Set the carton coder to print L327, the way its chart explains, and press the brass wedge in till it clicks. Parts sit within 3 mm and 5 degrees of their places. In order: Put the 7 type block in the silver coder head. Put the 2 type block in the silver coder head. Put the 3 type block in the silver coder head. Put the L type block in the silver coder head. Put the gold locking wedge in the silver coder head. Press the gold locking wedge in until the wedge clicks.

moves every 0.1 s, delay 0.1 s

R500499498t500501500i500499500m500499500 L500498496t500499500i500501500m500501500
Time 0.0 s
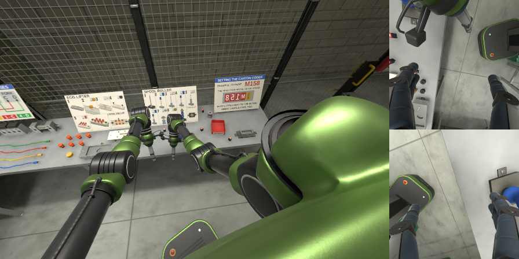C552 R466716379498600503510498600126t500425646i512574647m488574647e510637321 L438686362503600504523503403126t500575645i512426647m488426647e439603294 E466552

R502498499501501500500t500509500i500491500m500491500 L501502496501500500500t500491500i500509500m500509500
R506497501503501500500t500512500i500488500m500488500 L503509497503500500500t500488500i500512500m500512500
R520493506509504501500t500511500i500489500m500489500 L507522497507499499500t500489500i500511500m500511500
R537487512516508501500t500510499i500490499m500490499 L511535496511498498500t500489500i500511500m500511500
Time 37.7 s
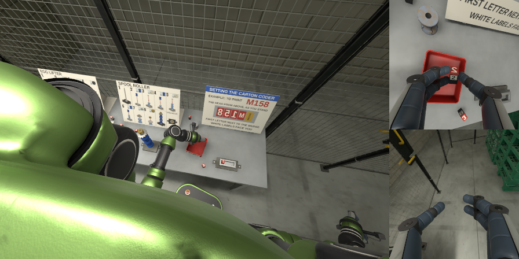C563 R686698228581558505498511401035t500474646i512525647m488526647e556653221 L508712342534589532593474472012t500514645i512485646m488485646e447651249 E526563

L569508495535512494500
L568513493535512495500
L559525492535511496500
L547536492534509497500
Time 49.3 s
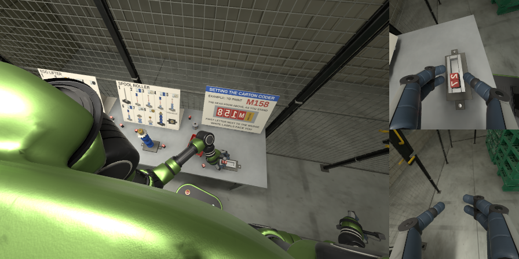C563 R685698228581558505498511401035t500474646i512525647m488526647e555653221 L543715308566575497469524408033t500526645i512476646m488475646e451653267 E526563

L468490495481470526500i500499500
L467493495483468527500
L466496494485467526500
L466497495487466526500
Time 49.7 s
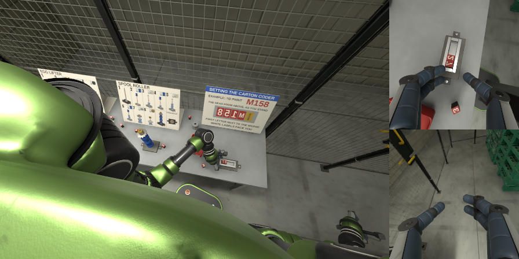C563 R685698228581558505498511401035t500474646i512525647m488526647e555653221 L534712306544590498497500400033t500526645i512475646m488475646e449653265 E526563

L466499494490465526500
L467501495492465526500
L467503495495464526500
L468506495497464526500
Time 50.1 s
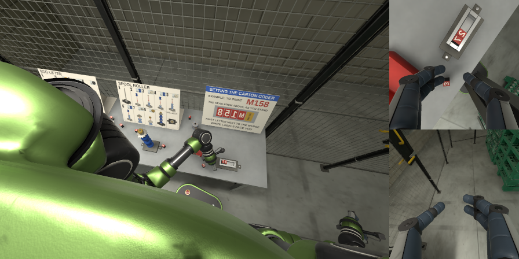C563 R686698228581558505498511401035t500474646i512525647m488526647e556653221 L523712305518598499534493406033t500526645i512475646m488475646e446653262 E526563

L472509495499467524500
L477511496501471520500
L484512497502477516500
L489513498502483512500
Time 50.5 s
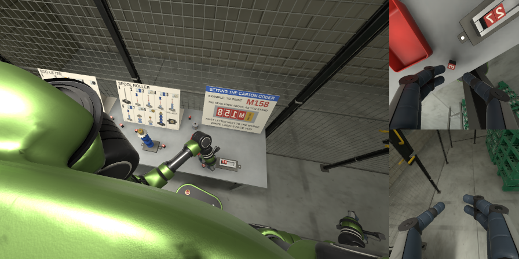C563 R686698228581558505498511401035t500474646i512525647m488526647e556653221 L514715304493600500564504423033t500526645i512475646m488475646e443652260 E526563

L494517499
L497521499
L498518499501498501500
L498512500
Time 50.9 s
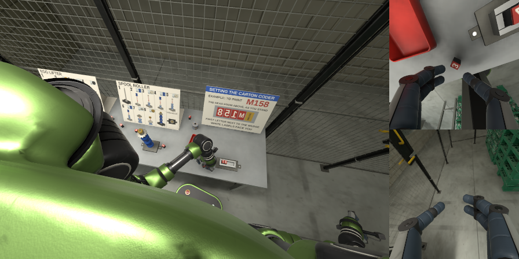C563 R685698228581558505498511401035t500474646i512525647m488526647e555653221 L512721304485599500572511431033t500526645i512475646m488475646e443652261 E526563

hold
hold
hold
hold
L499502499
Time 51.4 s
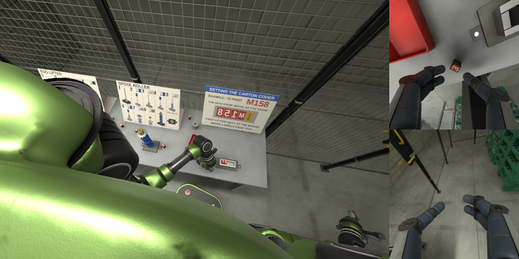C563 R686698228581558505498511401035t500474646i512525647m488526647e556653221 L512722304485599501572512432033t500526645i512475646m488475646e443652260 E526563

L499505499
L499511499499500500500
L499515499t500497500i500503500m500504500
L499516499i500502500m500502500
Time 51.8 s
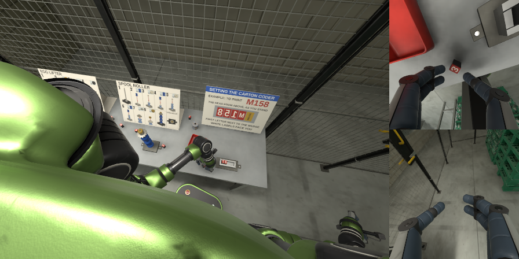C563 R686698228581558505498511401035t500474646i512525647m488526647e556653221 L512724304485599500572511432033t500526645i512475646m488475646e443652261 E526563

L499515499i500502500m500503500
L499510499t500498500i500502500
L499506500t500495498i500504499m500504499
Lt500500501i500501500m500501500
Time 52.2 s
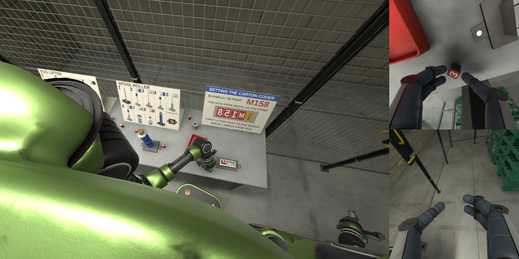C563 R685698228581558505498511401035t500474646i512525647m488526647e556653221 L512729303484599500572511432027t500522645i512478646m488478646e444652261 E526563

Lt500497500i500503500m500503500
Lt500492501i500509501m500510501
Lt500497499i500502500m500502500
Lt500498500i500502500m500502500
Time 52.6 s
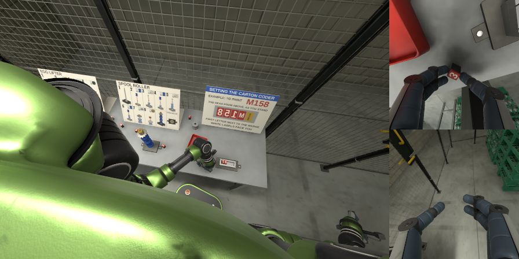C563 R686698228581558505498511401035t500474646i512525647m488526647e556653221 L512729304485599500572511432016t500517646i512483647m488484647e444653261 E526563

Lt500499500i500501500m500501500
Lt500495499i500505499m500504499
Lt500493498i500506499m500506499
Li500506498
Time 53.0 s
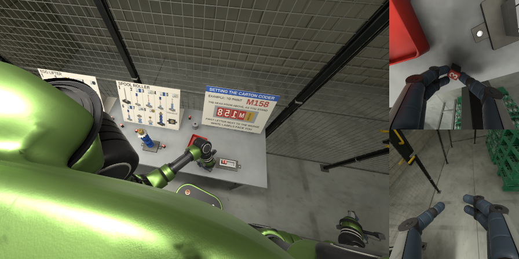C563 R685698228581558505498511401035t500474646i512525647m488526647e556653221 L512729304485599500572511432014t500515645i512483647m488486646e444653261 E526563

Lm500503499
Lt500496499i500507498
hold
hold
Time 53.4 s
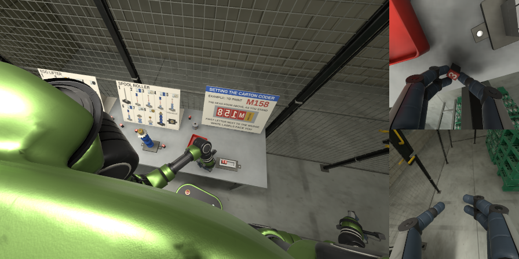C563 R685698228581558505498511401035t500474646i512525647m488526647e556653221 L512729304485599500572511432011t500514645i512483647m488490645e444653261 E526563

L499494499
L499488499
L499481499
L499478500500501499500
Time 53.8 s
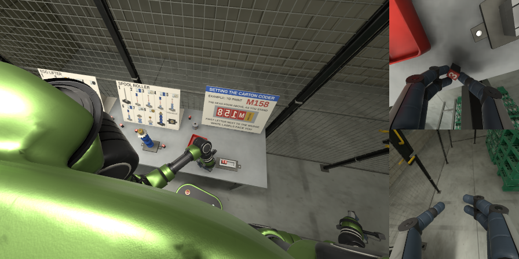C563 R685698228581558505498511401035t500474646i512525647m488526647e556653221 L512727304485599500572511432011t500514645i512483647m488490645e443652261 E526563

L498478499502508495500
L498481499503515490500
L499483499506525485500
L501484499509532482500
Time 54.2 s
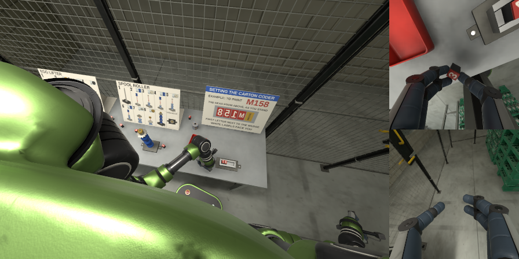C563 R685698228581558505498511401035t500474646i512525647m488526647e555653221 L512721304491600503567508426011t500514645i512483647m488490645e441652259 E526563

L502484499511538481500
L505484499513540482500
L508486500514541484500
L511488500515542487500
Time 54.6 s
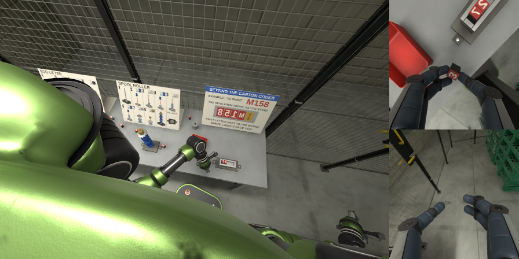C563 R686698228581558505498511401035t500474646i512525647m488526647e556653221 L514716304513598514535508407011t500514645i512483647m488490645e438651255 E526563

L513490501515543490500
L515491501515544493500
L517492502515544497500
L518494502515544501500
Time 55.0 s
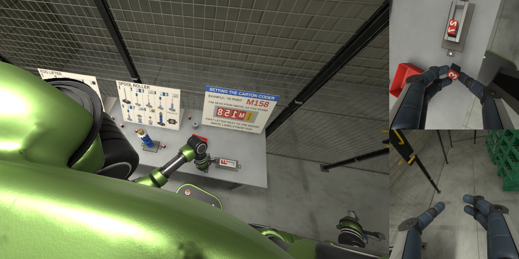C563 R686698228581558505498511401035t500474646i512525647m488526647e556653221 L518713304531593519493522403011t500514645i512483647m488490645e436651255 E526563

L519495502515544503500
L519496502515544504500
L519497502515544504500
L519498502515544504500
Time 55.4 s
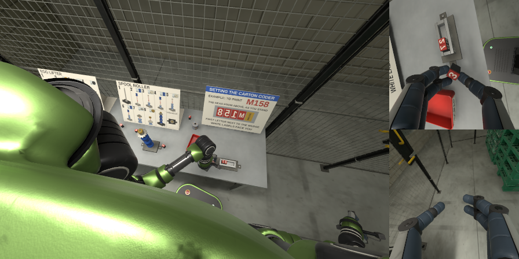C563 R686698228581558505498511401035t500474646i512525647m488526647e556653221 L524711305538591517450536421011t500514645i512483647m488490645e440652260 E526563

L519499502516544504500
L519499502517544504500
L519499502517544503500
L519499502518543503500
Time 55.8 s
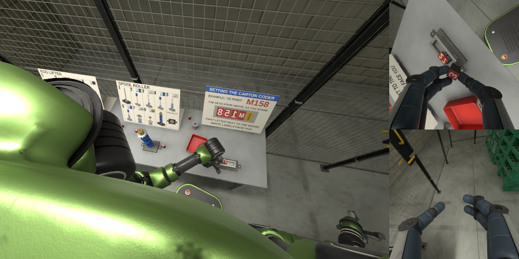C563 R685698228581558505498511401035t500474646i512525647m488526647e555653221 L531711306542590514417544465011t500514645i512483647m488490645e445653266 E526563

L519500502518543502500
L519500502519543502500
L519500502519543502500
L519500502519543503500
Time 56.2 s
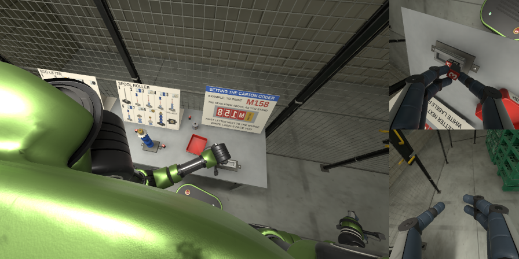C563 R685698228581558505498511401035t500474646i512525647m488526647e555653221 L537711307546588511411544514011t500514645i512483647m488490645e447653267 E526563

L519500502517543506500
L519500502516543508500
L520500502513543511500
L520501502510543514500
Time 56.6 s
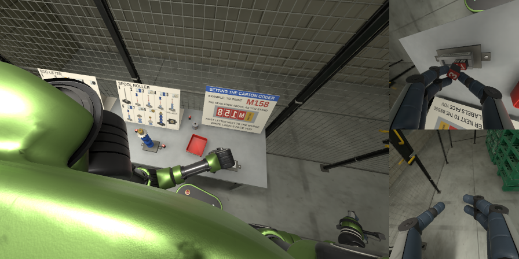C563 R686698228581558505498511401035t500474646i512525647m488526647e556653221 L543711307544590506423534554011t500514645i512483647m488490645e449653268 E526563

L520502503507543516500
L518503503504542517500
L516503503502539517500
L514504503500535515500
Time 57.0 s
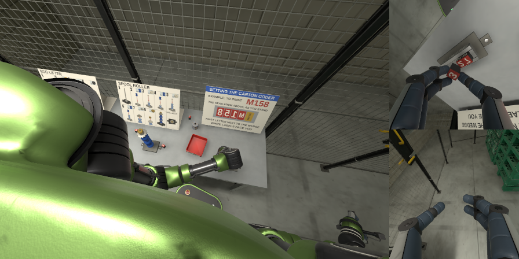C563 R685698228581558505498511401035t500474646i512525647m488526647e555653221 L549713308527596495455518587011t500514645i512483647m488490645e460653272 E526563

L511504502499529512500
L508505501498522509500
L505511500
L503516500
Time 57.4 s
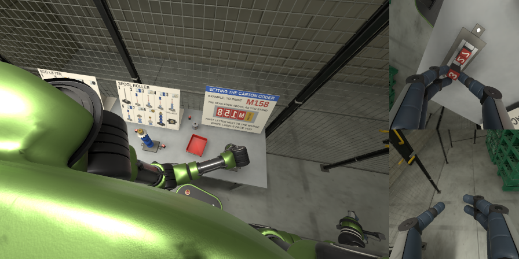C563 R685698228581558505498511401035t500474646i512525647m488526647e555653221 L552714308514598488476515596011t500514645i512483647m488490645e465653273 E526563

L501515500
L500510500500501500500
hold
hold
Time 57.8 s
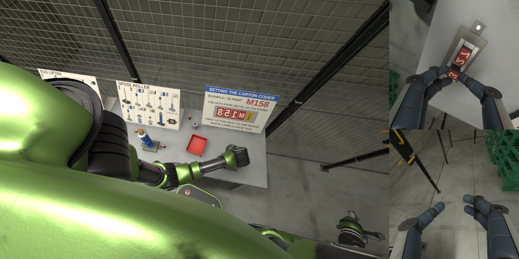C563 R685698228581558505498511401035t500474646i512525647m488526647e555653221 L553718308512598487479515597011t500514645i512483647m488490645e468652274 E526563

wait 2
L498500500
L497501500501500500500t500497499i500508497
L496503501
L495504501502500500500
